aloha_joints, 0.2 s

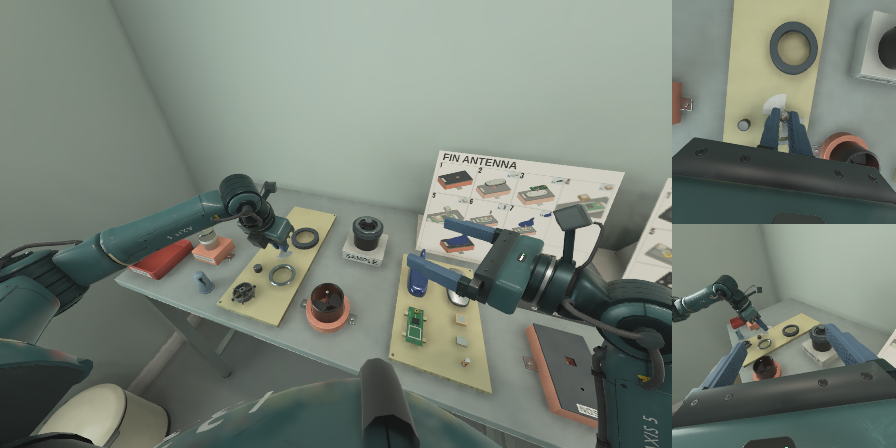R joints 5 22 2 144 -115 69 -17, 391 -103 265, 58 79 -19, 81 -59 1, 110. L joints 55 51 -58 111 -121 85 39, 491 220 102, 33 -8 -94, -23 -97 0, 13. Torso joints 443. Base. Camera 113 14 520, 75 12 -65, 16 -99 0
[0.963, 0.895, -1.014, 1.945, -2.110, 1.478, 0.672, 0.12, 0.087, 0.376, 0.044, 2.506, -1.999, 1.197, -0.295, 1.00, 0.443, 0.000, 0.000, 0.000]

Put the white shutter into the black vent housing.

[0.972, 0.839, -1.034, 2.063, -2.134, 1.560, 0.788, 0.00, 0.087, 0.376, 0.044, 2.506, -1.999, 1.197, -0.295, 1.00, 0.443, 0.000, 0.000, 0.000]
